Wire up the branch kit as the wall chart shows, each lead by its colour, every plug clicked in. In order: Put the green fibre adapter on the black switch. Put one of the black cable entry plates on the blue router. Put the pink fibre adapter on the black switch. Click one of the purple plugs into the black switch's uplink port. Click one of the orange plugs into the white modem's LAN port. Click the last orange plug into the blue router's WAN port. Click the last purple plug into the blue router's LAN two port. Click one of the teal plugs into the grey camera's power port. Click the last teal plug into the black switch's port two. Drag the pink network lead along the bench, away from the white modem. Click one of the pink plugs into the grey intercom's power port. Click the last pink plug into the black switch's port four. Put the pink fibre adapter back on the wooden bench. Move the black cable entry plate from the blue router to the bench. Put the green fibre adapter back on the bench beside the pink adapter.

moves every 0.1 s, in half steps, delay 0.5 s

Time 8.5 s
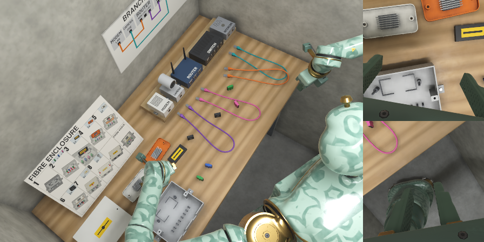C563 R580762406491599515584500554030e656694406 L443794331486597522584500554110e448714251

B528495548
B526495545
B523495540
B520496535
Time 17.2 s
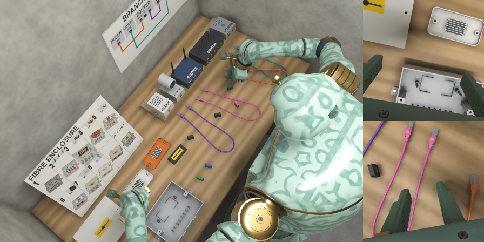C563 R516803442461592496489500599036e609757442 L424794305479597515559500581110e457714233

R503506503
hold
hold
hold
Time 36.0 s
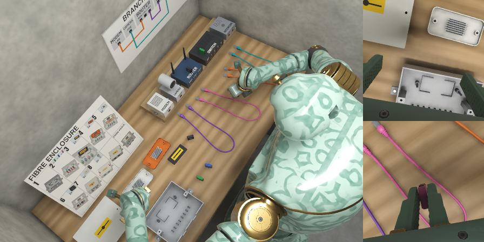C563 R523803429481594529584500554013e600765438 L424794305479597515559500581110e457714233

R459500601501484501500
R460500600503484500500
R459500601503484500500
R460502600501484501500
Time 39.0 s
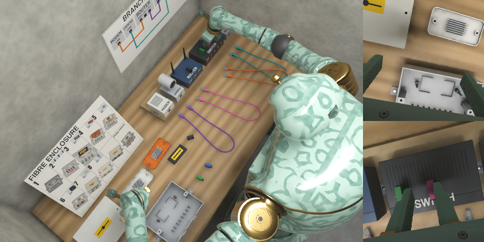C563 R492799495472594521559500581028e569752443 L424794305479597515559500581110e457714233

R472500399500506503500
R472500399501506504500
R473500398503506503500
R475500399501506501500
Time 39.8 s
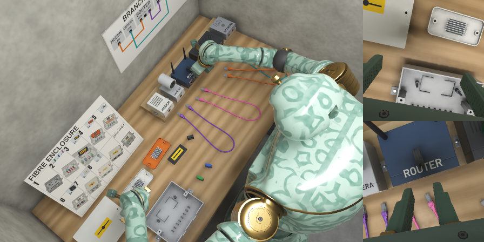C563 R481798452470592526566500575028e568764435 L424794305480597515559500581110e457714233

R494576473500500500503
R498564486
R499538493
R500516497
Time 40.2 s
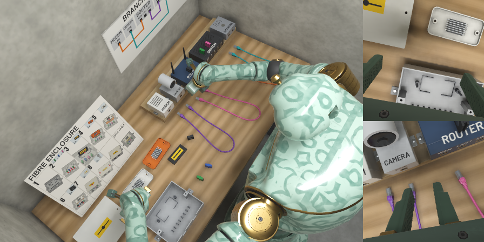C563 R475800430470591529569500572028e561769426 L424794305479597515559500581110e457714233

hold
hold
hold
R498514504501498501500
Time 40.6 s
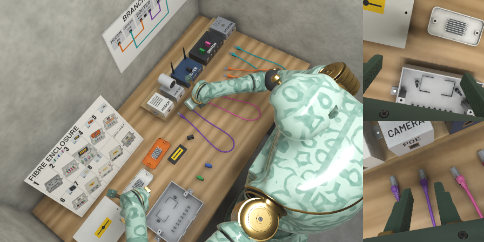C563 R473815422470591530570500571031e560774420 L424794305479597515559500581110e457714233

R495528507
R494534508500498500500e497496503
R494534505
R495532507
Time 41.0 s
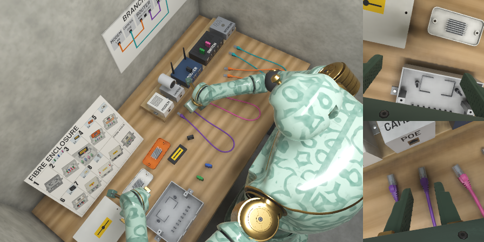C563 R473817422470591529570500571031e560774420 L424794305479597515559500581110e457714233

R497528503
R499516501
hold
hold
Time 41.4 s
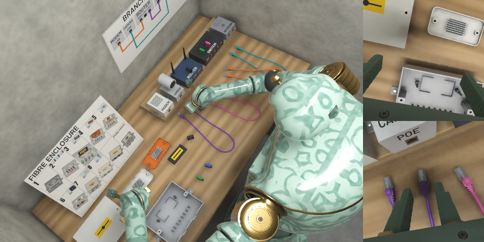C563 R472822423470591530569500572031e560774420 L424794305479597515559500581110e457714233

R500498500500500500469
hold
hold
hold
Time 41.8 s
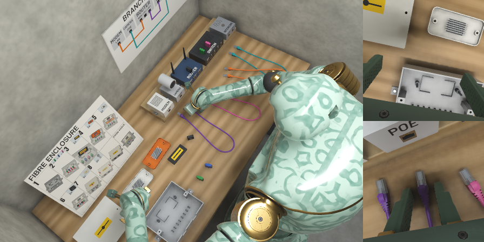C563 R471828424469591529569500572031e560774419 L424794305479597515559500581110e457714233

hold
hold
R504480504500498500500
R508460509501496501500
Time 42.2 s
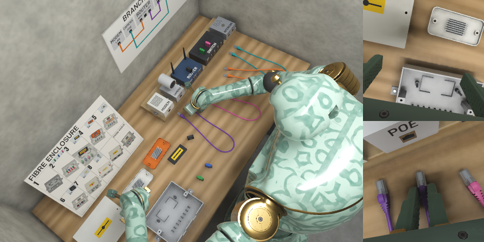C563 R471828424469591529569500572012e559774419 L424794305479597515559500581110e457714233

R512436519503496503500
R518424529504494504500
R530432548504490504500
R541450568505488506500e558474556
R549472579505486506500
R553486584505486506500
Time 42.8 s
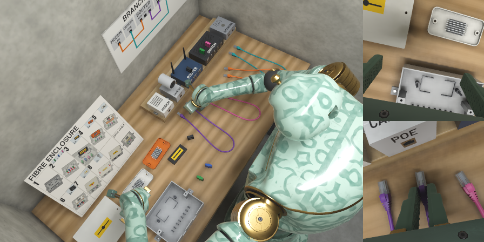C563 R471823425468590529568500573012e561773421 L424794305480597515559500581110e457714233

R555492585504486507500
R555492585505486509500
R555494585507486507500
R553494584505486506500
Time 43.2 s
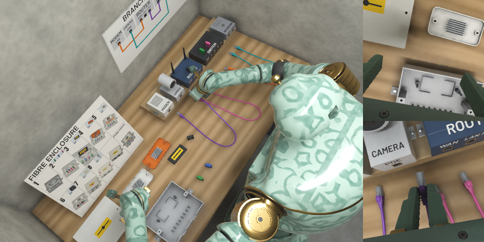C563 R478810435463588530563500578012e570770430 L424794305480597515559500581110e457714233

R552494582504486507500
R548492575504488507500
R540494560503490506500
R527496543503494503500
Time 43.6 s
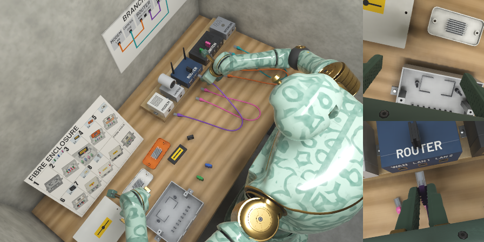C563 R489807454455585529554500584012e587764439 L424794305480597515559500581110e457714233

R514498522501496501500
R505500506501498501500
hold
hold
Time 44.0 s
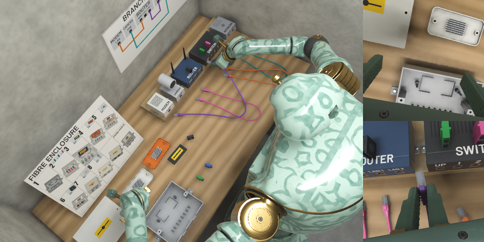C563 R500806472448581527546500589012e601756444 L424794305480597515559500581110e457714233

R497512497
R496528496499500499500
R495542494
R492546494
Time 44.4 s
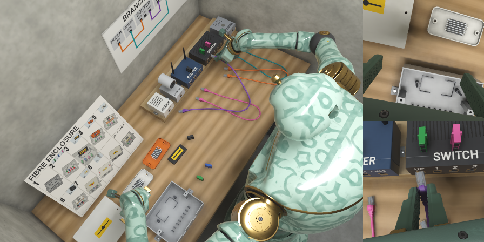C563 R504806478445579526543500590012e604753445 L424794305480597515559500581110e457714233

R489536499
R488522505
R490510506
R494502505
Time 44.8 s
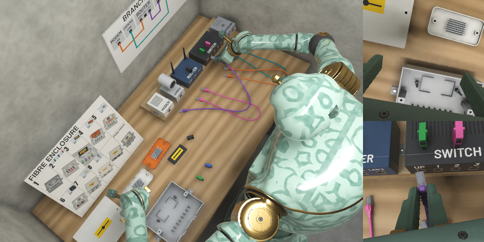C563 R504809477445580526543500590012e603755444 L424794305479597515559500581110e457714233

R498500504
R500502503
R500502503
R501502504
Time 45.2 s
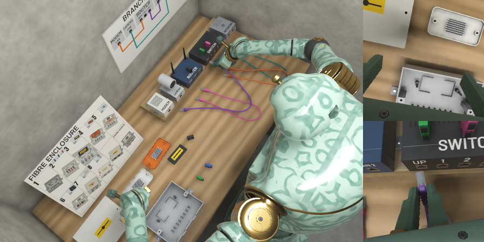C563 R501817477445580525543500590012e600759442 L424794305479597515559500581110e457714233

R501502504
R500502503500500497500
R499498501495510488500
R496496498490520480500
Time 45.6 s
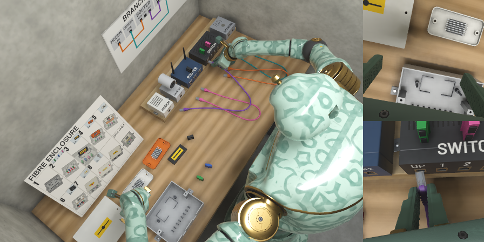C563 R500817478445580526543500590012e598759442 L424794305479597515559500581110e457714233

R493494498486522475500
R493492498486520478500
R496494498491514487500
hold
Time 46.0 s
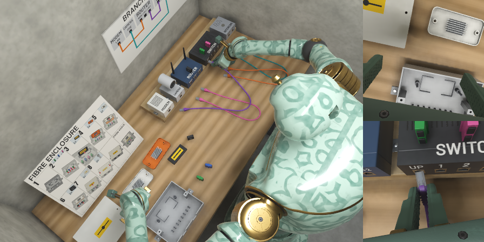C563 R500818479446580525542500591012e598759442 L424794305479597515559500581110e457714233

hold
hold
R496500504
R490500506
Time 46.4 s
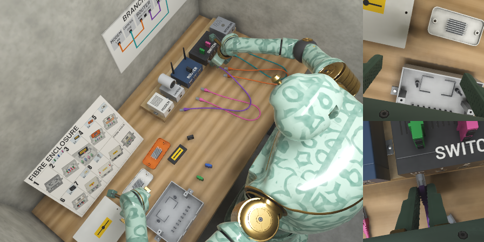C563 R499816478463590524556500583012e588759443 L424794305479597515559500581110e457714233

R488498508
R490498506
R490498506
R488500508
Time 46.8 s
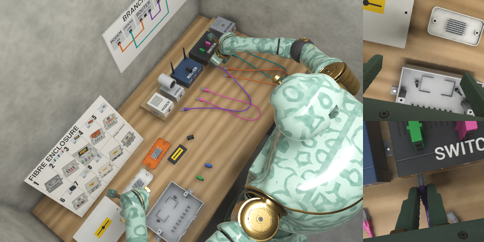C563 R499816478466591524558500582012e587759443 L424794305479597515559500581110e457714233

R490500509
hold
hold
R494500505
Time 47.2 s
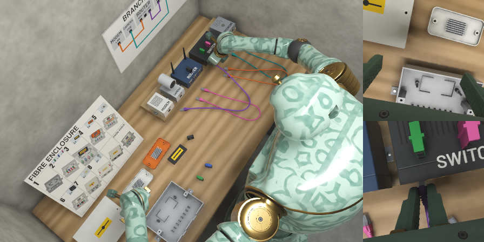C563 R497816479466591524558500582012e584759443 L424794305479597515559500581110e457714233

R499498501
R503498497
R506498495
R506498495
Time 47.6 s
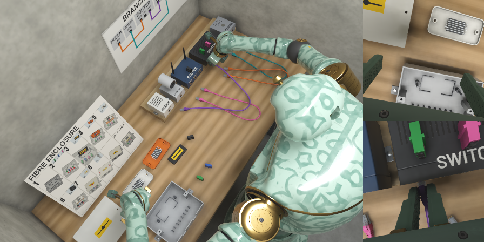C563 R497816479466591523557500582012e583759442 L424794305479597515559500581110e457714233

hold
hold
R506498495499500499515
hold
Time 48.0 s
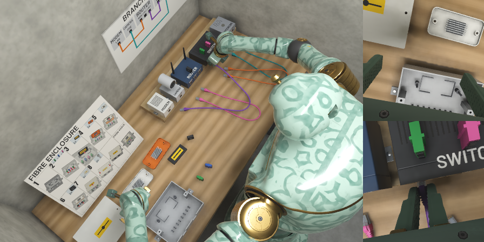C563 R497816479466591524558500582012e584759443 L424794305480597515559500581110e457714233

hold
hold
R503492497
R507474493
R522454488501496501500
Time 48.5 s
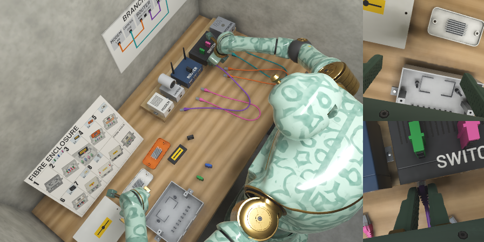C563 R497816479466591524558500582027e585759443 L424794305480597515559500581110e457714233

R539444481504492504500
R558456472505484509496
R576480465505476512500
R584500462506470513500
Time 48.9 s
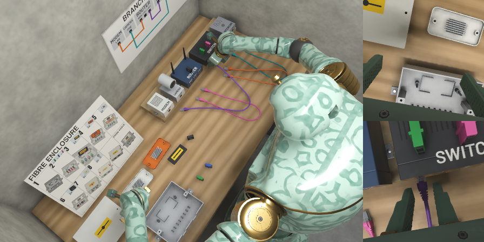C563 R498815478466591524558500582027e586758443 L424794305480597515559500581110e457714233

R581516462505472514500
R564528470504480510500
R539538481501490504500
R516532491499496501497
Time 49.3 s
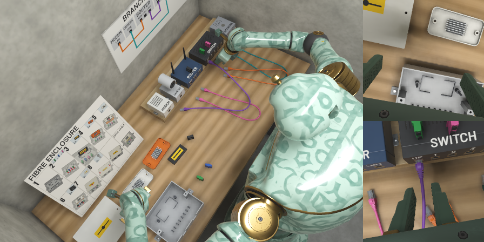C563 R508805474460588524550500586023e598754446 L424794305480597515559500581110e457714233

R506516498
hold
hold
R501500499
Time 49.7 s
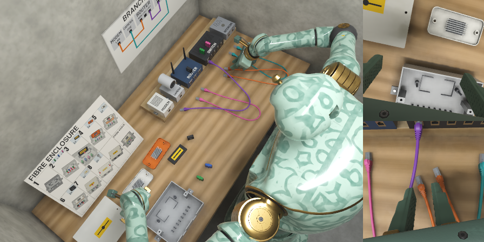C563 R524809467449584519535500594023e620744444 L424794305479597515559500581110e457714233

hold
hold
hold
R496508498500494500500
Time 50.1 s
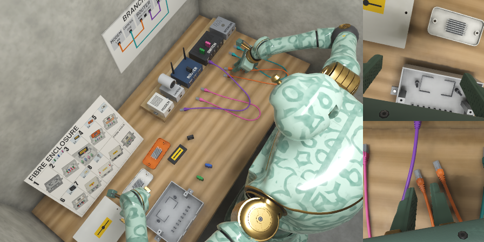C563 R525813466448584518534501594020e621745444 L424794305479597515559500581110e457714233

R492518497500486500500
R488530495500482500500
R485536498500484500500
R484538501500490500500
R486538502
R487536504
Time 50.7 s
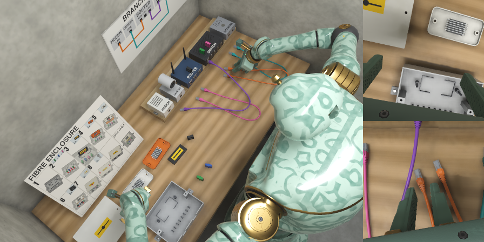C563 R525813466448584518533501594020e621745444 L424794305479597515559500581110e457714233

R489530502
R493518501
hold
hold
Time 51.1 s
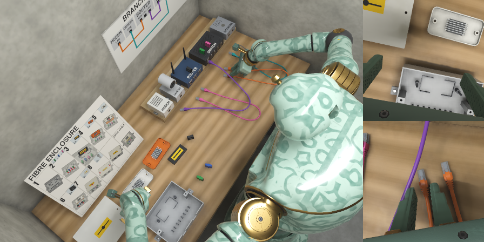C563 R521821466447584512522501598020e617750443 L424794305479597515559500581110e457714233

R501500499501500499480
hold
R501500499500500500500
hold
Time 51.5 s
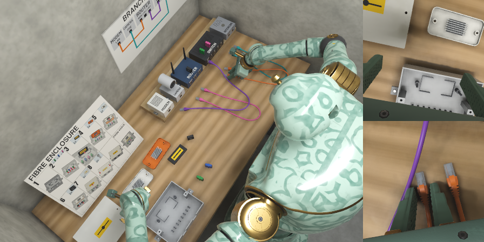C563 R519827466446584512522501598020e613755441 L424794305479597515559500581110e457714233

R500500500
hold
hold
R516492509
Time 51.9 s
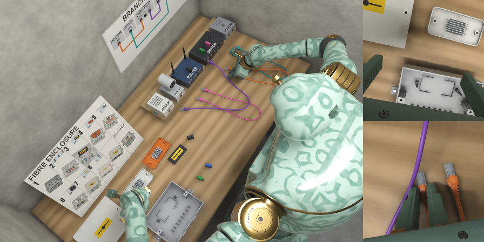C563 R519827466447584512522500598012e613755441 L424794305479597515559500581110e457714233

R529478517
R525450516
R514422509
R501406501
R492400494500502503500
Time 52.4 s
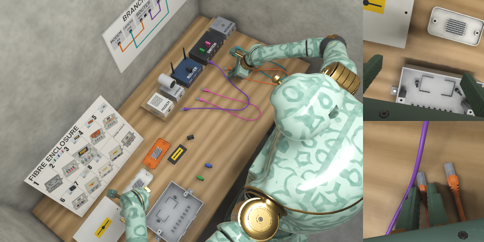C563 R519827466447584512522500598012e614755441 L424794305479597515559500581110e457714233

R481400485501504504500
R473400479503506506500
R467402475501508507500
R463406471501508507500
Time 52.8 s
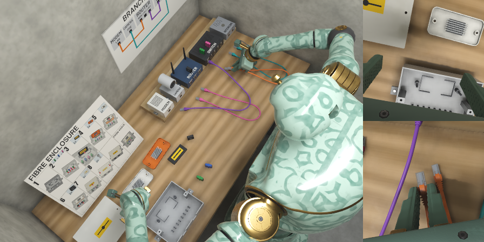C563 R524814469447584512522500597012e619747444 L424794305479597515559500581110e457714233

R453416459501506507500
R440430451501506507500
R430452442503506506500
R424472436501506504500
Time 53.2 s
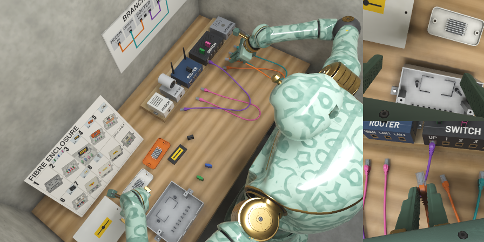C563 R519793466444582515526500597012e621738446 L424794305479597515559500581110e457714233

R422486433501504504500
R422494430501504504500
R420498429501504504500
R422498430501504504500
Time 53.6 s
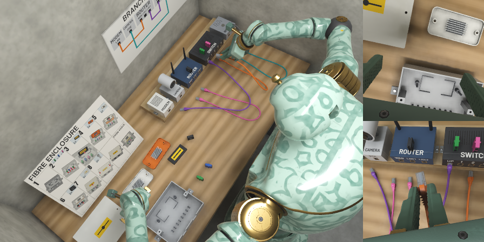C563 R508776456441579519531500595012e614739448 L424794305479597515559500581110e457714233

R423502432501504504500
R423510432501504504500
R427528434501504504500
R434546441501504504500e437530457
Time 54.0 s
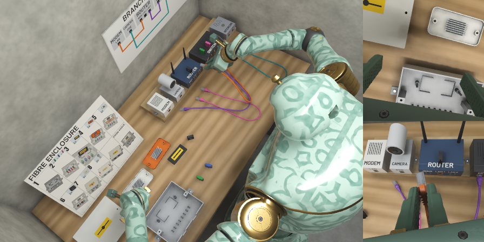C563 R491773441440577522534500594012e594750448 L424794305479597515559500581110e457714233

R446568452503504506500e459534457
R458584462503506506500e477538456
R468590470501506507500
R475588474501504504500
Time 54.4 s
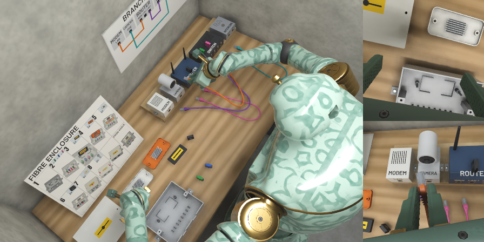C563 R473775426439575524537500593012e572757441 L424794305479597515559500581110e457714233

R483574481501504504500
R489552488
R496528496
hold
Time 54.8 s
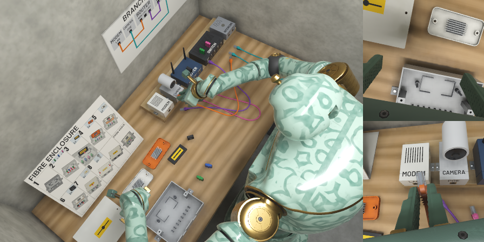C563 R462791416437573528541500591012e562764431 L424794305479597515559500581110e457714233

hold
hold
hold
hold
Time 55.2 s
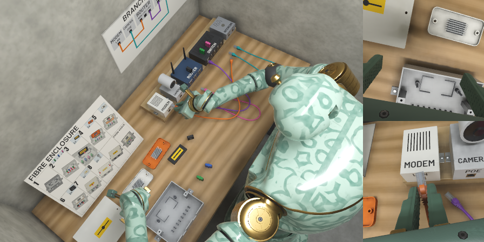C563 R458804413436571531543500590012e560770424 L424794305480597515559500581110e457714233

R499514499
R496530496
R493544493501500499500
R493548493e491506487
R490538498
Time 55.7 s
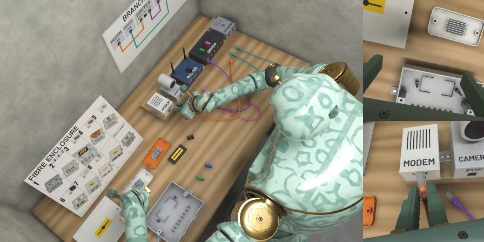C563 R458805413436571530543500590012e560770424 L424794305479597515559500581110e457714233

R488522505
R491510505
R493502504
R496500504
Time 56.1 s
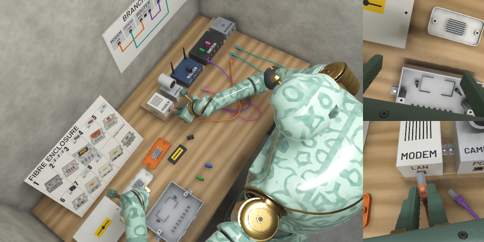C563 R456812412437571531543500590012e559772422 L424794305479597515559500581110e457714233

R500502503
R501502504
R501502504
R501502504
